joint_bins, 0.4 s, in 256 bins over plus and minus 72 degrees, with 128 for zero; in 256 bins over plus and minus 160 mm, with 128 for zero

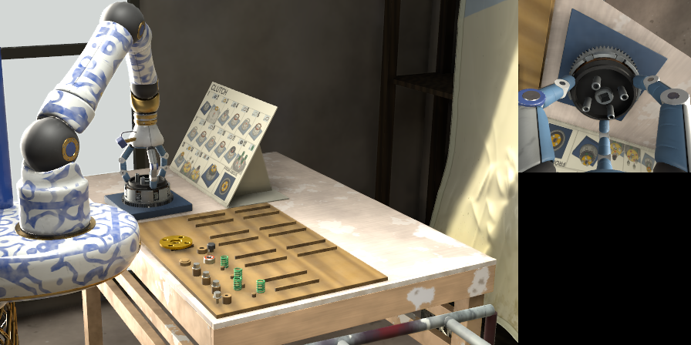R joints -49 45 23 89 -21 50 -22, 279 471 82, 0 0 -100, -20 98 0, 92, tips 0 -56 147, 47 26 147, -46 26 146. Torso joints 531. Base. Camera 144 -1590 708, 20 94 -29, 98 -21 1

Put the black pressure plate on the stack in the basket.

128 129 128 128 128 127 128 164 128 122 128 136 133 128 119 134 129 128 128 128 128
